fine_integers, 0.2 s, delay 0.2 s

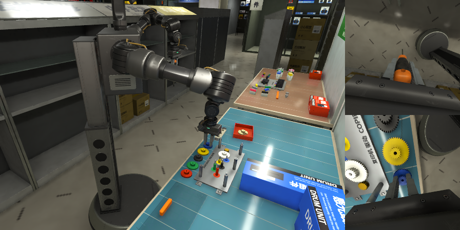R 468 -231 20, 0 0 -100, -74 67 0, 21. L 400 380 290, 0 0 -100, -69 -72 0, 33. Base. Camera 86 -1112 661, 18 87 -45, 98 -19 2
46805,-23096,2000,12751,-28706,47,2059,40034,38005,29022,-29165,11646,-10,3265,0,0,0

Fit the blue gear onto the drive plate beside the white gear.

46826,-23074,4155,12762,-28717,53,0,40026,37998,29053,-29164,11645,-10,127,-4,0,4
